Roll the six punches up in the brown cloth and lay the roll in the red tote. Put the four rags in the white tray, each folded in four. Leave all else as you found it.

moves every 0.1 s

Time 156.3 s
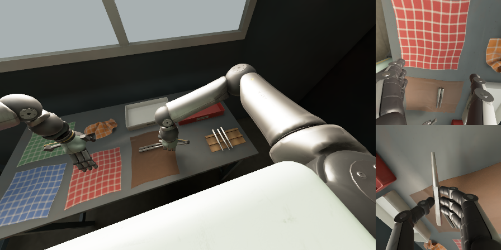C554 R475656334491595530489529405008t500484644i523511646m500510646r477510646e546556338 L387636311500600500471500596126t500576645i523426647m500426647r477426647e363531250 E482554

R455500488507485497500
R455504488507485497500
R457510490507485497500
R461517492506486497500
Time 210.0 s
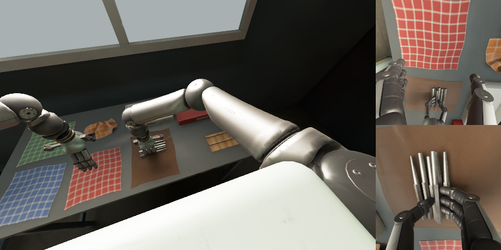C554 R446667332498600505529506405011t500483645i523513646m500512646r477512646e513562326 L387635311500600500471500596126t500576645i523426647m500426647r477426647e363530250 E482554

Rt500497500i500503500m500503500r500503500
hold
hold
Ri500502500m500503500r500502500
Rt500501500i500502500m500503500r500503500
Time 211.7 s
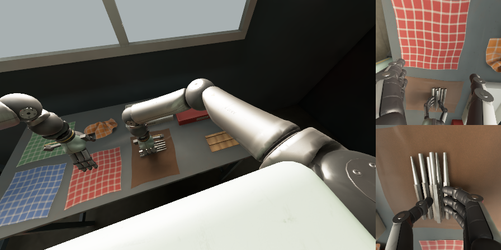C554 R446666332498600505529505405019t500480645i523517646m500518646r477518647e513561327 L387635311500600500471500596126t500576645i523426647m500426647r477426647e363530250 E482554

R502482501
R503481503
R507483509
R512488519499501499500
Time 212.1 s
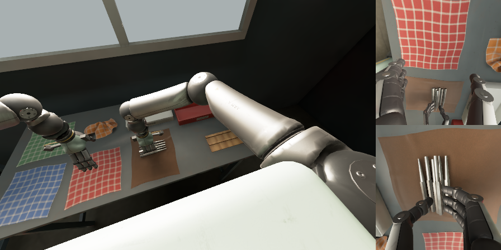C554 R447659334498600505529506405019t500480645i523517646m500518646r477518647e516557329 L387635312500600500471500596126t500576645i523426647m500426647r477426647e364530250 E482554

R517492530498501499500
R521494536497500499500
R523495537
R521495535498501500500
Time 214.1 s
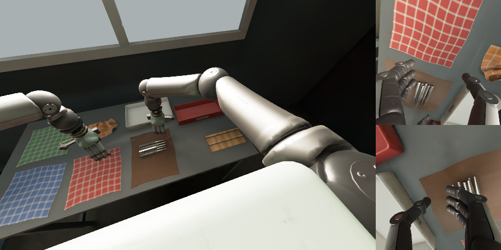C554 R461656360500600500499500400029t500475645i523523646m500523646r477523647e524556332 L392640320500600500444500583096t500559646i523446647m500446647r477446647e367534259 E482554

R502500501500512500500 L509506512500487500500t500494500i500511500m500511500r500511500
R502501502500512500500 L510506512500487500500t500493499i500511500m500511500r500511500
R502501502500513500500 L510505512500487500500t500492499i500511500m500511500r500511500
R502500502500513500500 L510505512500488500500t500491500i500512500m500512500r500512500
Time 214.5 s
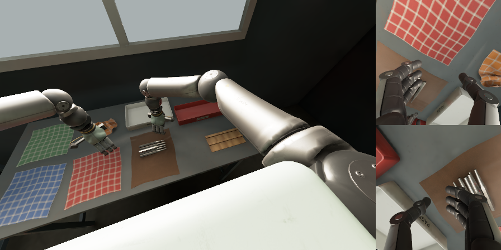C554 R461657361500600500478500402029t500475645i523523646m500523646r477523647e523558332 L396643326500600499428501569073t500551645i523460647m500460647r477460647e371536265 E482554

R502500501501512500500 L509505512501488500500t500490500i500512500m500512500r500512500
R502500501501512500500 L509505512501487500500t500490500i500512500m500512500r500512500
R502500502500513500500 L509506511500487501500t500490500i500512500m500512500r500512500
R502500502500513501500 L509506512500487501500t500490500i500506500m500506500r500506500
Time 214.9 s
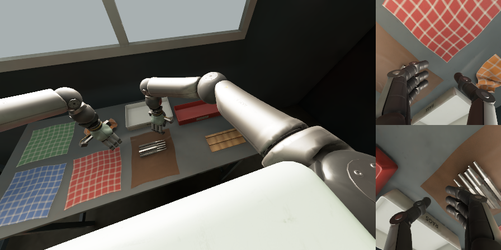C554 R461657362500600500460500408029t500475645i523523646m500523646r477523647e523559332 L400646332499600499416500554049t500541645i523474647m500474647r477474647e374539271 E482554

R502501502500512501500 L509505512500487500500t500489500i500505500m500505500r500505500
R503501502500512500500 L509505512501488500500t500488500
R502500501500513500500e494499498 L510506511501488500500t500488500
R501500501500513500500 L509506511500487500500t500492498i500505499m500505499r500505499e511507514
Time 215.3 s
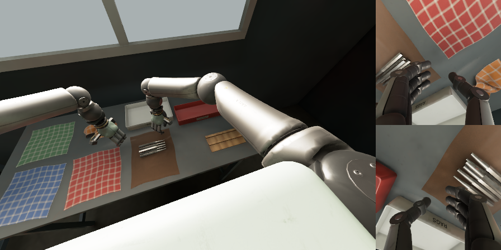C554 R461658363500600500443500418029t500475645i523523646m500523646r477523647e523559331 L404649337500600500407500537034t500529645i523477647m500477647r477477647e378542275 E482554

R502499501500512500500e494498498 L509505512500487500500t500499500i500500499m500500499r500500499e513505515
R502500502500513500500 L510505513500487500500t500498500
R502500503500513500500 L510505512500487500500t500498500i500498500m500498500r500498500
R502501501500513500500 L510506512501487500500
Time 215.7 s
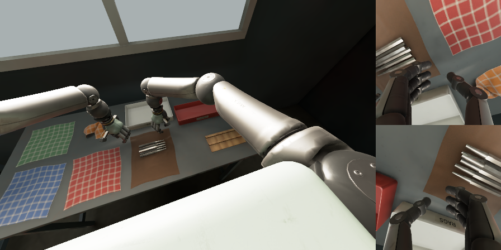C554 R461658365500600500430500428029t500475645i523523646m500523646r477523647e521559331 L407651342500600499402500520032t500527645i523477646m500477646r477477646e383545281 E482554

R502500501501512501500 L509506512501487500500t500498500
R503501501500512501500 L510506512500488500500
R503503502500513500500 L510508512500488500500
R502505502500513500500 L510511512500487500500
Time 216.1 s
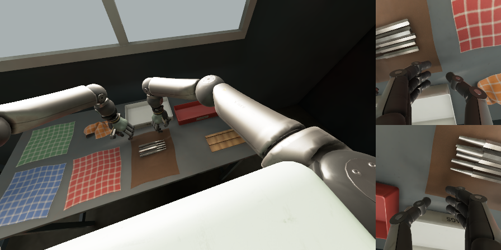C554 R462659366500600500418500443029t500475645i523523646m500523646r477523647e521561330 L411655347500600499400500501030t500525645i523477646m500477646r477477646e388549285 E482554

R502508501500513500500 L509515510501487501500
R502512501500513500500 L509518509501487501500
R502515501500512500500 L508520509500487500500
R502514501501512500500 L508520509500488500500
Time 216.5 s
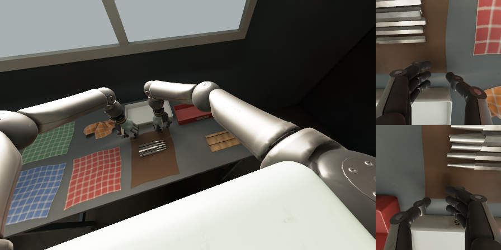C554 R462665367500600500408500462029t500475645i523523646m500523646r477523647e518565328 L414664353500600499402500479030t500525645i523477646m500477646r477477646e395556289 E482554

R501512501501510500500 L507518506501490500500
R501508500500507500500 L506512504501493500500
R502504499500504500500 L503506502
L502501500500499500500
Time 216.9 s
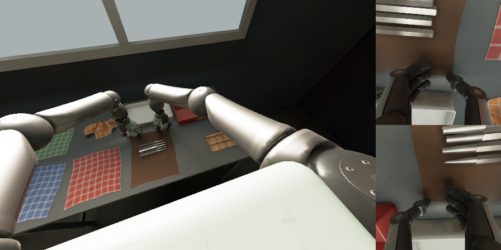C554 R462669368500600500404500470029t500475645i523523646m500523646r477523647e515568326 L416669354500600500404500471030t500525645i523477646m500477646r477477646e400561291 E482554

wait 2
R502498498
hold
R501501498 L501501499
R500504497 L503504499
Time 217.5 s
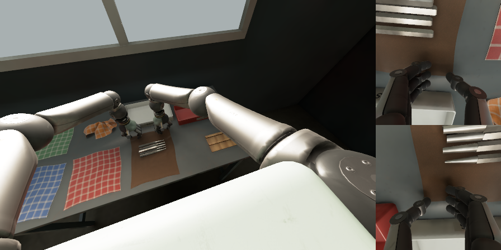C554 R462669368500600500404500470029t500475645i523523646m500523646r477523647e515568325 L416669355500600500404500471030t500525645i523477646m500477646r477477646e400561291 E482554

R500506497 L504506499
R501504498 L502504500
R501503498 L501503499
R502504497 L501504499
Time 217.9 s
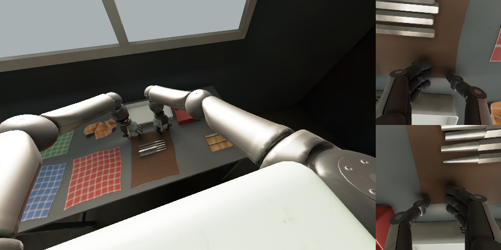C554 R461671368500600500405500470029t500475645i523522646m500522646r477523647e512570324 L417671355500600499404500471030t500525645i523477646m500477646r477477646e401563292 E482554

Ri500501501m500501501 L501505499
R503503497t500500501m500502501 L501504499
Rr500501500 L501504499
R503502498 L501504499500500500500
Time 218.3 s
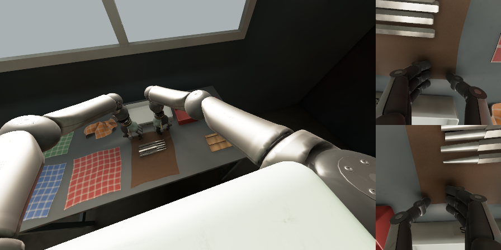C554 R461671368500600500404500470028t500475645i523522646m500522646r477523647e512570324 L417672355500600500404499471030t500524645i523477646m500477646r477477646e402563293 E482554

L501503498
R502503498m500502501 Lm500500501
Ri500501501 Li500499501
Rm500503501
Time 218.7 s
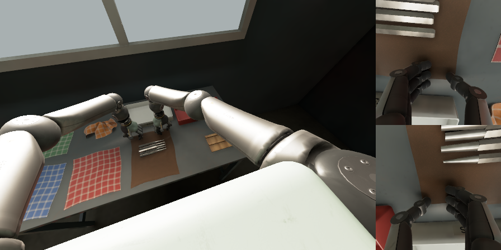C554 R461671368500600500404500470029t500476645i523522646m500522646r477523647e511570324 L417672355500600500404499471029t500524645i523478646m500478646r477477646e402563293 E482554

Ri500502501
Rt500499500 L500503498i500499501
Lm500499500
R502503497t500504500i500497500m500497500r500497500 L501503499t500497500i500503500m500503500r500503500
R500502497t500505500i500496500m500496500r500495500 L502502499t500496500i500505500m500505500r500504500
R499502497i500496500m500495500 L503502499t500496500
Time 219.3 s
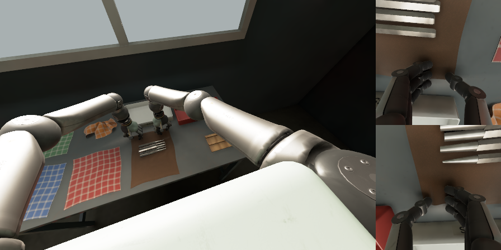C554 R460671368500600500404500470023t500479645i523520646m500520646r477520647e511570323 L417672355500600500404500471024t500522645i523480646m500480646r477480646e402563293 E482554

R499502497t500505500i500496500m500496500r500495500 L503502499t500496500i500504500m500505500r500504500
R500502496t500505500i500496500m500496500r500495500 L503502499t500496500i500504500m500505500r500504500
R500502496t500505500i500496500m500496500r500495500 L504502499t500496500i500504500m500505500r500504500
R499502497t500505500i500496500m500496500r500495500 L504502499t500496500i500504500m500505500r500504500
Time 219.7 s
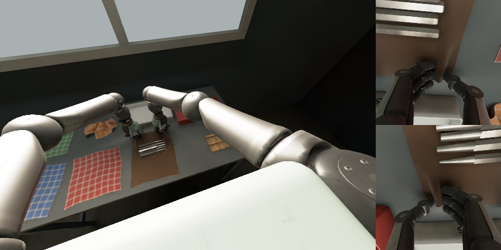C554 R459671368500600500404500470013t500484645i523516646m500515646r477515647e509570322 L418672356500600500404500471015t500518644i523485646m500486646r477484646e403564293 E482554

R499502497t500504500m500496500r500495500 L503502499t500496500i500504500m500505500r500504500
R499502496t500504500i500497500r500495500 L503502499i500504500m500504500r500504500
R500502496t500504501i500497501m500497501r500495500 L504502499t500497500i500504500m500504500r500504500
R500502496t500504501i500497501m500497501r500495500 Lt500497500i500504500m500504500r500504500
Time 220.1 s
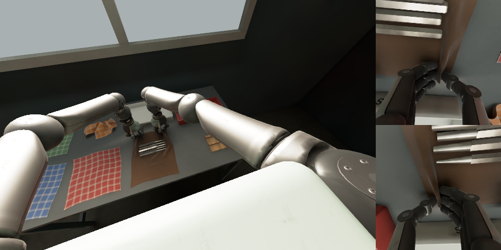C554 R458671367500600500405500470004t500489645i523511646m500511646r477509647e507570320 L420672356500600500404500471006t500514644i523490646m500490646r477488646e404564294 E482554

Rt500504501i500497501m500497501r500495500 Lt500497501i500504501m500504501r500504501
Rt500505500i500496500m500496500r500495500 Lt500497501m500504501r500504501
Rt500505500i500495500m500495500r500495500 L500503498t500497501i500504500m500504500r500505500
R503502497t500506500i500495500r500495500 L500503498t500496501i500505500m500506500r500506500
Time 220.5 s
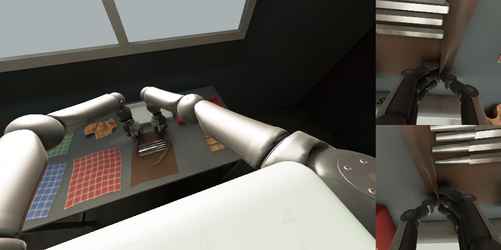C554 R457671367500600500405500470000t500491646i523508647m500509647r477504647e506570320 L420672356500600500404500471001t500511645i523493647m500493647r477493647e404564294 E482554

Rt500501500i500495500m500499500r500495500 Lt500495500i500505500r500506499
Ri500494500 Lt500495500i500505500m500501500r500506500
Rt500500499i500494500 Lt500494498i500503499m500505498r500503499
Rt500508496i500497498m500494498r500498498 Lt500484492i500508496m500511495r500507496
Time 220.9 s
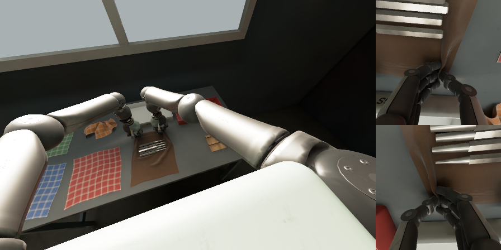C554 R457671367500600500405500470001t500491646i523503647m500510647r477500647e506570320 L420672356500600500404500471000t500510646i523496647m500493648r477499646e404564294 E482554

Rt500518491i500493496m500490496r500493496 Lt500476486i500513493m500517492r500511493
Rt500526485i500489493m500485493r500489493 Lt500473484i500513493m500519492r500512494
Rt500527484i500490494m500483493r500490495
Lr500503499
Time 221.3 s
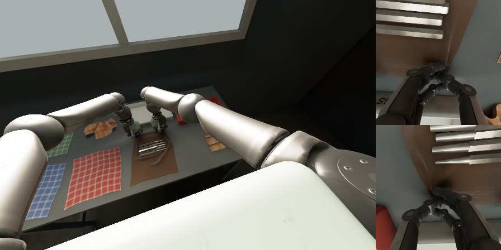C554 R457671367500600500405500470000t500495645i523498643m500512647r477490641e506570320 L420672356500600500404500471000t500508645i523503643m500492648r477510640e404564294 E482554

Lm500520492
hold
R504499497i500494497 L500500498
R504494496 L500494497
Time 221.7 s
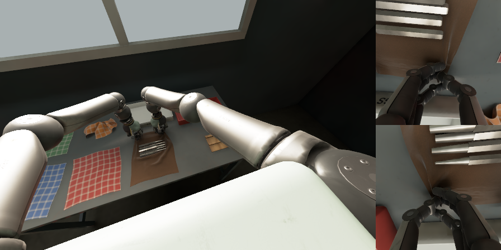C554 R457671367500600500404500470000t500495644i523498643m500512647r477488640e508570321 L420672356500600500404500471000t500507645i523503643m500491648r477510640e404563294 E482554

R505488495501500501500 L500488495502500501500
R505484494503500501500 L501484493504499501500
R505484492505500502500 L503483491505500502500i500504498
R505485489507500503500 L503485490507500503500
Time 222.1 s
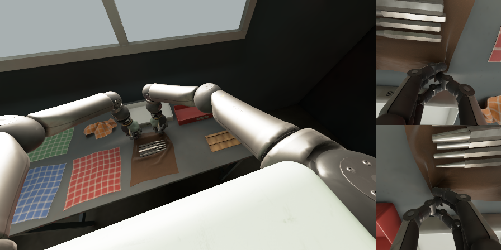C554 R459665364498600506404500471000t500497644i523497643m500513648r477488640e520567328 L420665353498600506404500470000t500503643i523506642m500489650r477510640e396560289 E482554

R505487488508500503500 L504487488508500503500t500480487m500524489
R505489488508500503500 L505489487508500502500r500501500
R504490487508500503500m500478491 L505490487508500502500i500501500
R505491485508500503500t500519488 L505492486508500502500
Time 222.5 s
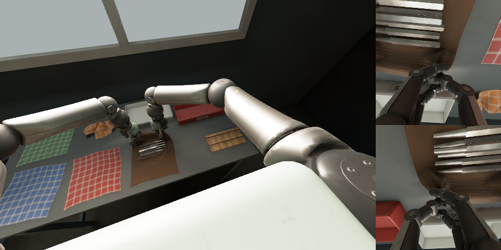C554 R460660360494598517404500471000t500501642i523492641m500516649r477488640e533566333 L421661349495598517405500470000t500503643i523510640m500488650r477511640e387557283 E482554

R506492484507500502500 L506493485508500503500
R506494484507500502500t500517489 L506494484507500503500t500480487
R506496484508500503500m500475490 L506496484507500502500
R506498484507500503500 L506498484507500502500
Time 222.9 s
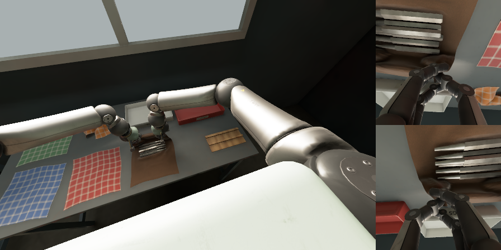C554 R463658353490595530404499471000t500503641i523492640m500517649r477488640e539567335 L424659342491595529405500470000t500503643i523510640m500488650r477511640e381557277 E482554

R505499484506500502500 L506499483507500502500e493500492
R505500484506500501500 L506500484506500502500
R506501484506500502500 L505501485506500502500
R506502485506500502500 L505502485505500502500
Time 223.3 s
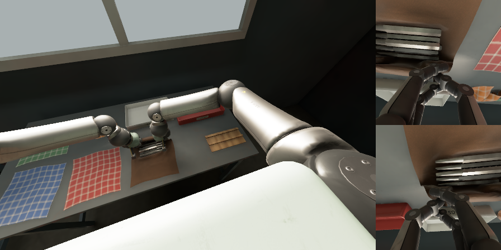C554 R464658347488592537404500470000t500503641i523492640m500517649r477488640e541568335 L425659337489592537405500470000t500500642i523510640m500487650r477511640e378558274 E482554

R504501489504500501500 L505501489504500502500t500483489
R502500494 L503500494
hold
hold
